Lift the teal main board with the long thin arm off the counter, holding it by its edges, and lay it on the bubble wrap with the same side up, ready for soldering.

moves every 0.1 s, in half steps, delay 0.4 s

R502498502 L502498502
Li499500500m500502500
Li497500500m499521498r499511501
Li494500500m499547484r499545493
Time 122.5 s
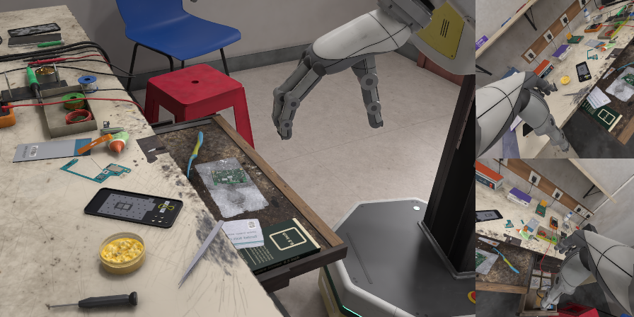C534 R492572519500600500401500487104t509490633i525612635m507613635r489613631e527520609 L529576388500600500599500513104t509510633i525388635m506387635r489387631e618582369

Li493500500m500559458r500564468
Lm501543453r501555443
Li497500500m501519466r502526449
hold
Lm500501493
Lt500498501i499503501m500500495r500500497
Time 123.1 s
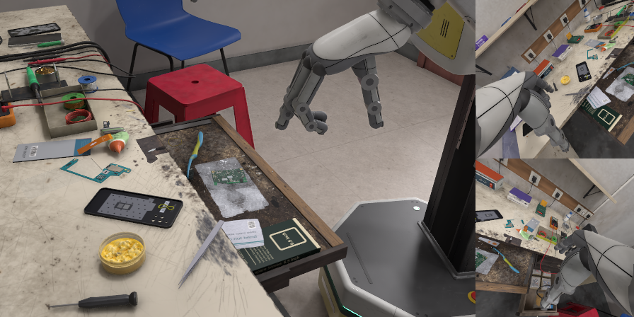C534 R492572519500600500401500487104t509490633i525612635m507613635r489613631e527520609 L529576388500600500599500513075t509510633i518388635m506449598r488451601e618582369

L491500509500502500500t501494501i500507501e496492499
L477506520502504500500t501491501i500510501e495474495
L457514533504508499500t501490500i500510500e479474497
L440520542506510499500t501493500i500510500
L427524550506512501500i500510497
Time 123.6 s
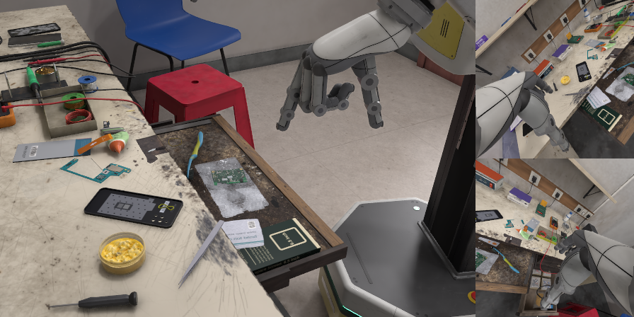C534 R492572519500600500401500487104t509490633i525612635m507613635r489613631e526520609 L528576389500600500599500512070t509509633i516391635m506453581r489456572e617582369

L421528555506514501500t500498498i500511493
L420530559508516501500t501494499i500510490
R503498504 L418530559508514501500t502491496i500510491
L418530557508514501500t502490493i500504495
L418532557506514501500t502490491i500504498
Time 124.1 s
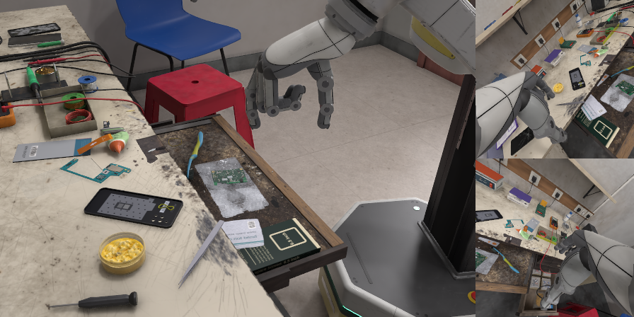C534 R492572519500600500401500487104t509490633i525612635m507613635r489613631e526520609 L512582399502600505600498503051t511498634i516409633m506453581r489457571e606580371

L418532557506514501500t502490492
L418534559506516501500t501494500i501504499m500500499e417530555
R502498502 L418536559508516501500t500489500i502512496m500500497r500500497e419534563
L420538559508514501500t500502499i500500499m501500500r501500500e427528562
L420538557506514501500t500501496i499497501m500500501r500500501e431516561
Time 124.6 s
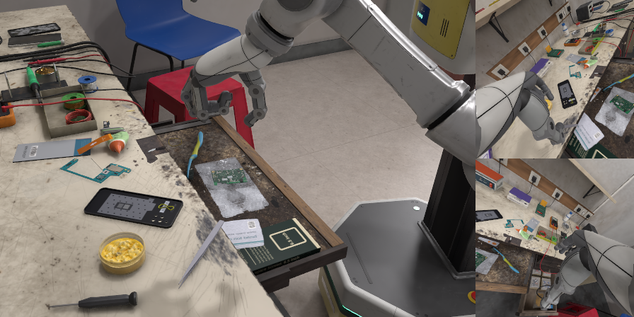C534 R492572519500600500401500487104t509490633i525612635m507613635r489613631e527519609 L490591413505599511599497490031t514483625i516419624m506453581r489457571e585585380

L420540557506514501500t500502497
L422542557506514501500t500496500i501505499m500500499r500500499
L423544554506514501500t500488500i502514496m500500496r500500497
L423546554506514501500t500500499i500498500m501500500r501500500
L425550554506514501500t500503499i499493502m500500502r500500501
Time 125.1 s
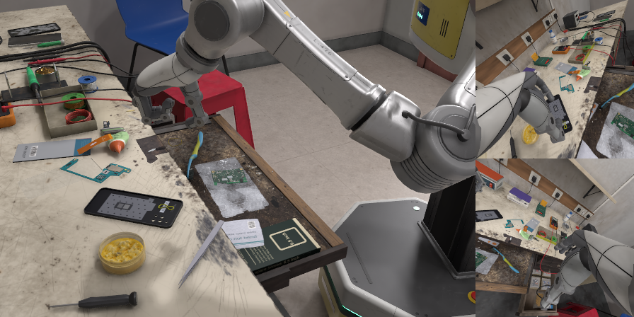C534 R492572519500600500401500487104t509490633i525612635m507613635r489613631e527519609 L469601427508598517597496476027t515480622i517421623m507453580r489457571e566589395

L429556551506514501500m500500502r500500502
L432560547506514501500m500500501
L443560539506512501500
L458558533504510501500
L477552522502508502500
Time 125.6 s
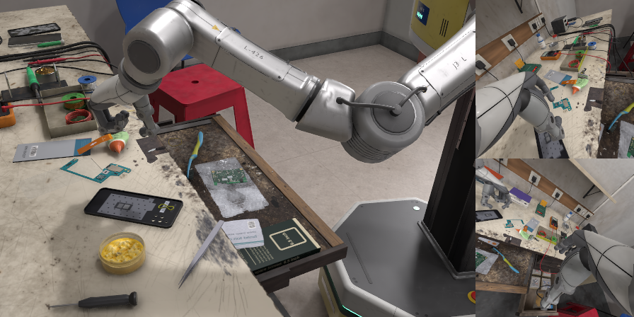C534 R492572519500600500401500487104t509490633i525612635m507613635r489613631e527519609 L449614440512597522593497463025t515478622i517421623m507453580r490457571e550587412

L490542512502506502500
L497526507
hold
L504500501
L504498501500500500500
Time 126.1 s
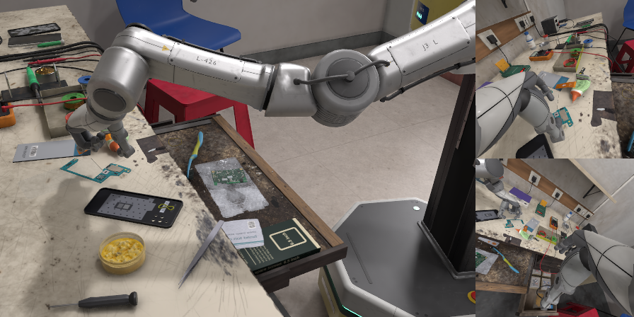C534 R492572519500600500401500487104t509490633i525612635m507613635r489613631e527519609 L439628447515596525589498455026t515478622i517420624m507453580r489457571e540583428

hold
hold
hold
hold
hold
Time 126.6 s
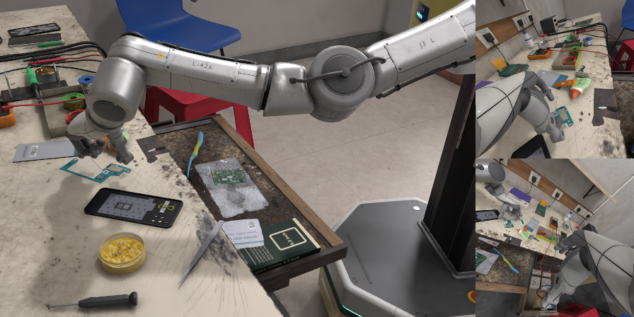C534 R492572519500600500401500487104t509490633i525612635m507613635r489613631e527519609 L438630447515596526589499454026t515478622i517420624m507453580r489457571e540582429

L508494501
hold
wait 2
L505512503
L504526501
L506536501
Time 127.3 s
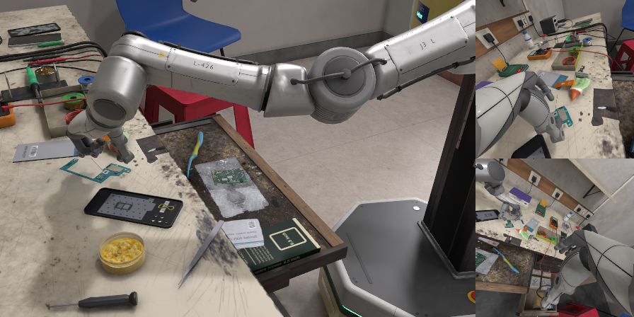C534 R492572519500600500401500487104t509490633i525612635m507613635r489613631e527519609 L439629447514596526589499454026t515479622i517420624m507453580r489457571e540583428

L506536501
L506528501
L504516501
hold
hold
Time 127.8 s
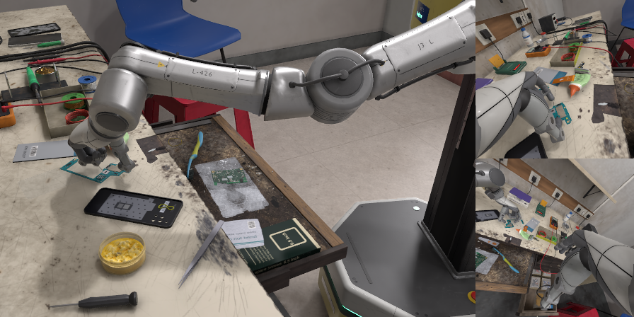C534 R492572519500600500401500487104t509490633i525612635m507613635r489613631e527519609 L439637447515596526589499454026t515479622i517420624m507453580r489457571e540584431

hold
Lt500498500i499501501
Lt501495500i500504501
hold
Lt501495500i501504500
Lt500499500i500501500
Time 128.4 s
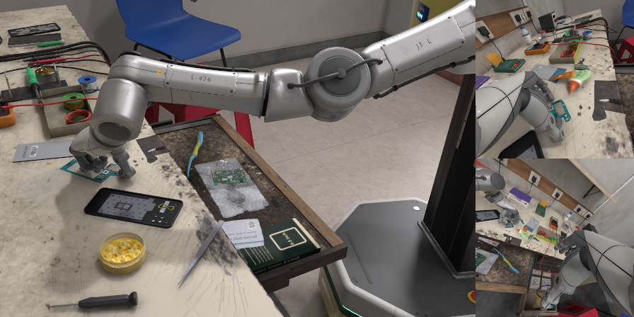C534 R492572519500600500401500487104t509490633i525612635m507613635r489613631e527519609 L439638447514596526589499454025t515478622i517421623m507453580r489457571e540584432

Lt500497499i500504499m500500497r500500498
Lt500497499r500500497
L508494501t500496499m500500496r500500497
L508486501m500500497r500500497
L508476501t500497500i500503500m500500497r500500497
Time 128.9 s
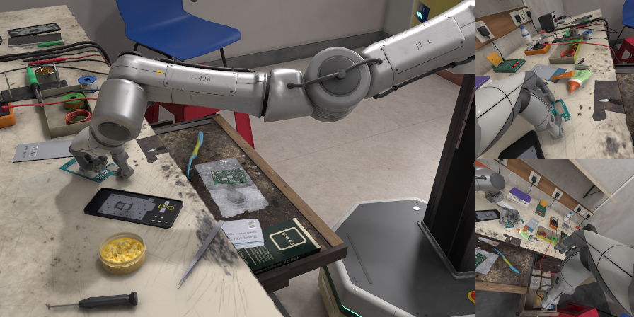C534 R492572519500600500401500487104t509490633i525612635m507613635r489613631e527519609 L438638447514596526589499454019t516474622i517424623m507453580r489457571e540584432

L508466501m500500497
L510458502r500499498
L512458502t500497499
L510472502t500496499
hold
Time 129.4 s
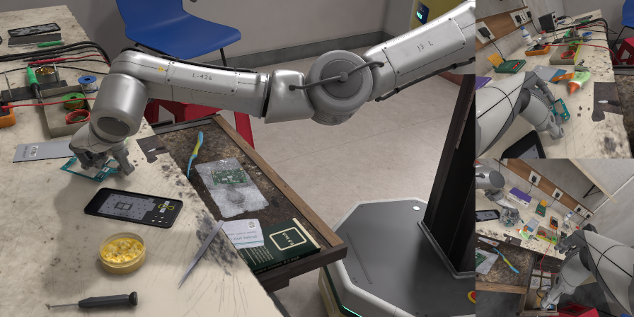C534 R492572519500600500401500487104t509490633i525612635m507613635r489613631e527519609 L439635447514596525589499454019t516474622i517424624m507453574r489456566e541585430

hold
hold
L512488502
L525480502500502500500
L540478500498510502500
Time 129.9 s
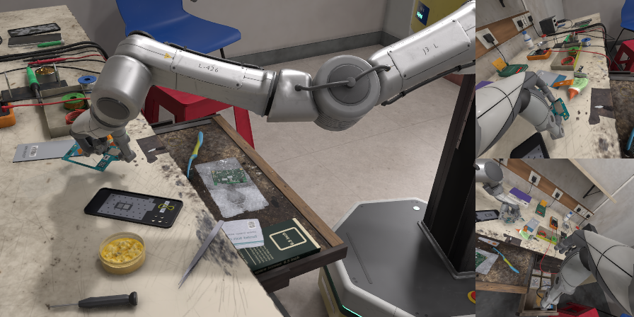C534 R492572519500600500401500487104t509490633i525612635m507613635r489613631e527519609 L440629447514596526589499455019t516474622i517424624m507453573r489455565e542585427

L555478502499518504500
L573484501499526504500
L585488503499534504500i501504498e541526449
L590496504499536504500i501505498
L590502504498536502500t500496499m500500499
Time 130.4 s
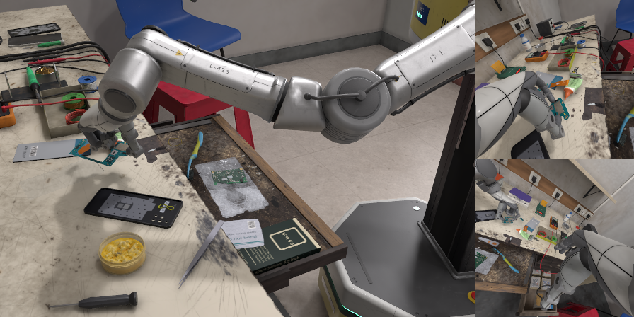C534 R492572519500600500401500487104t509490633i525612635m507613635r489613631e527519609 L447626448514596523586500449019t516474622i517424624m507453573r489455565e547590419

L589510502498536502500r500499499
L589516502499538504500
L588524505499538504500
L583530503499536504500
L578540504498536502500
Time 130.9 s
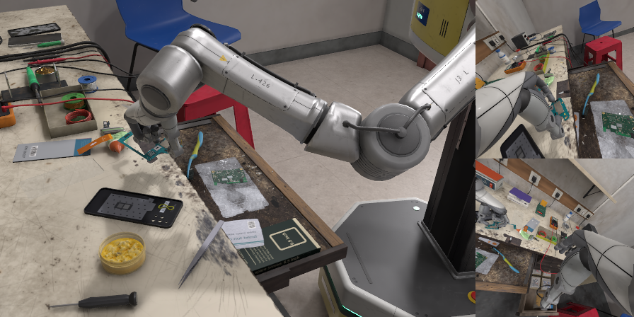C534 R492572519500600500401500487104t509490633i525612635m507613635r489613631e527520609 L470626448516597516567501426019t516474622i517424624m507453573r489455565e560599407

L571550503498536502500
L561558505499534504500
L549560503499532504500
L533556503498526502500
L521550503498520502500t500497499i500504499
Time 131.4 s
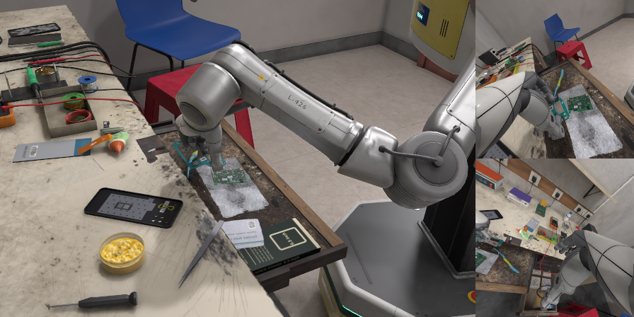C534 R492572519500600500401500487104t509490633i525612635m507613635r489613631e527520609 L489633449515598509543502410019t516474622i517424624m507453572r489455564e570605401

L510538502r500501501
L506526501m500500501
L504512501
hold
hold
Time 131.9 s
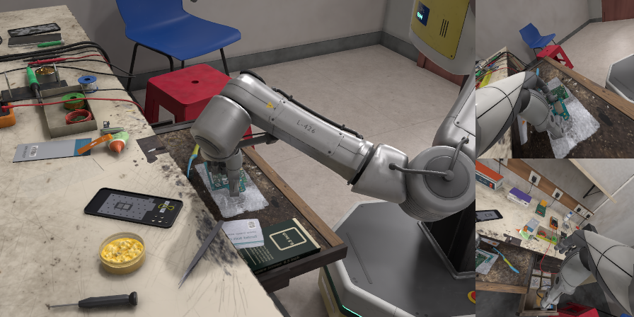C534 R492572519500600500401500487104t509490633i525612635m507613635r489613631e527520609 L498649449513599505520502402019t516474622i517425624m507453572r489455564e577611400

hold
L500498500
Lt500498500i500502500
Lt500499500i500500501
Lt500501500i500499500
hold
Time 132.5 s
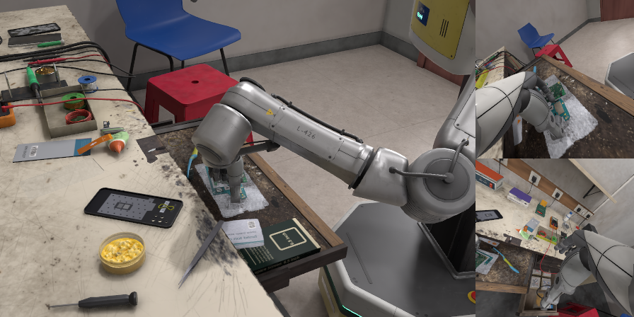C534 R492572519500600500401500487104t509490633i525612635m507613635r489613631e527520609 L498651449513599505520502402019t516474622i517425624m507453573r489455565e577612401

Lt500502500i500498499
L502498502t499504500i499496500m500500503r500501503
Lm500500505r500501505
Lm500500505
Lm500500504r500500503
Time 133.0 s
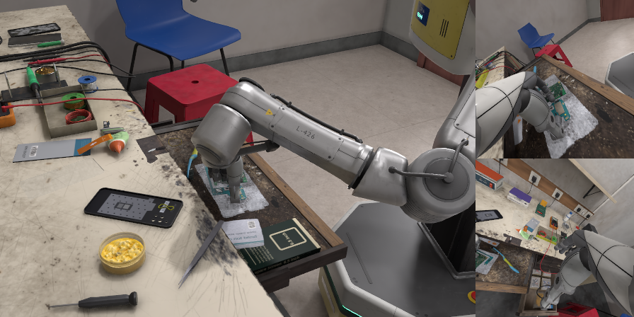C534 R492572519500600500401500487104t509490633i525612635m507613635r489613631e527520609 L498651449513599505520502402021t515475622i517424624m507453573r489455565e577612401

Lr500500502
L502494502
L502486502
L500472500500498500500t500503500i500497500
L498458500500492498500t499506504i500493504
L492442501500484498500t498511507i500491506
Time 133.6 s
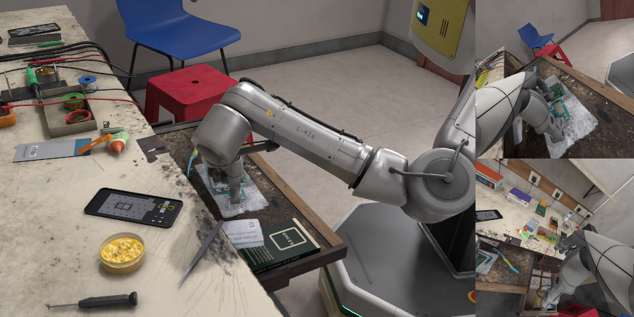C534 R492572519500600500401500487104t509490633i525612635m507613635r489613631e527520609 L498651449513599505521502402026t515479622i517420624m507453580r489457571e577612401

L484428500501478496500t497512510i500490509
L476420500503474495500t497513508i500491508
L465420499503472495500t498512504i500490505
L460428500501472496500i500492502
L460442500501476496500t500503500
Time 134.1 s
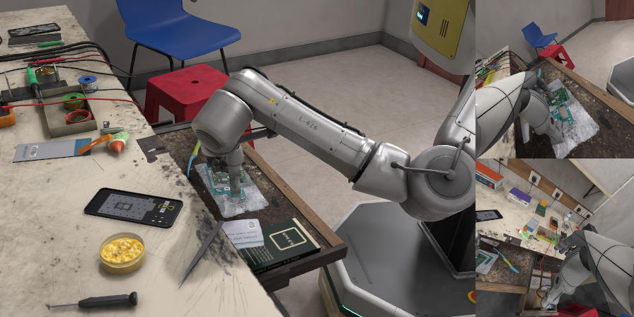C534 R492572519500600500401500487104t509490633i525612635m507613635r489613631e527520609 L497641449514599506528501404038t513487627i516412629m507453580r489457571e575608399

L462454500502480498500
L468464501502484500500t500499500
L478478499502490500500
L492490501500496500500
L500496500
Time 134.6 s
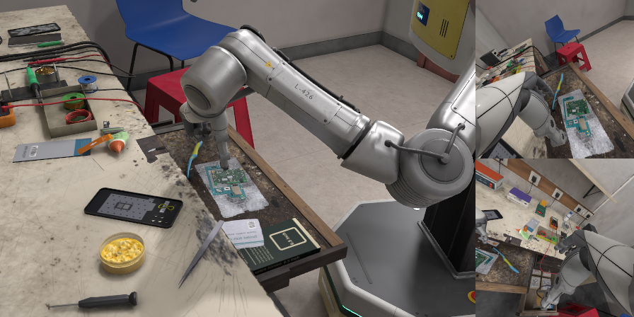C534 R492572519500600500401500487104t509490633i525612635m507613635r489613631e527520609 L487623448517598511550502413058t510500634i516399635m507453580r489457571e568600399

hold
hold
hold
hold
L500500502
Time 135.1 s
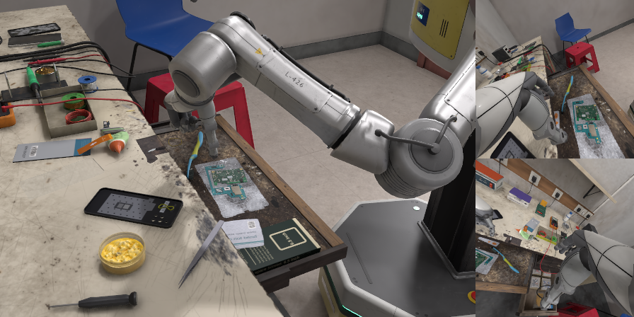C534 R492572519500600500401500487104t509490633i525612635m507613635r489613631e527520609 L483620448517598513555502416057t511499634i516399635m507453580r489457571e566599400

hold
hold
L500498502
hold
hold
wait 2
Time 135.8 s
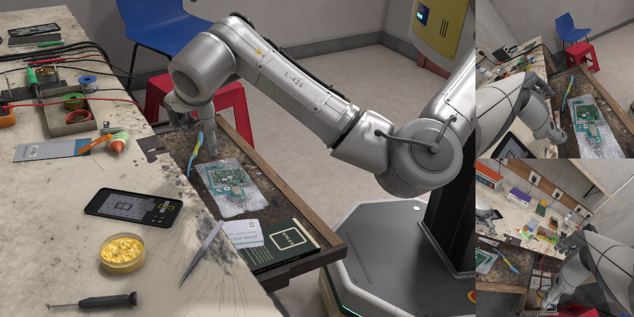C534 R492572519500600500401500487104t509490633i525612635m507613635r489613631e527520609 L483620448516598513555502416057t511499634i516399635m507453580r489457571e566599400

hold
hold
hold
hold
hold
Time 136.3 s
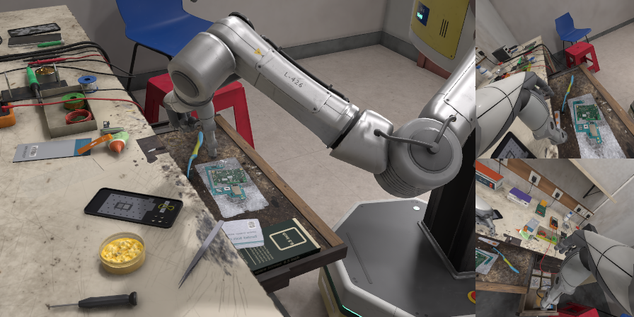C534 R492572519500600500401500487104t509490633i525612635m507613635r489613631e527520609 L483620448516598513555502416057t511499634i516399635m507453580r489457571e566599400

done
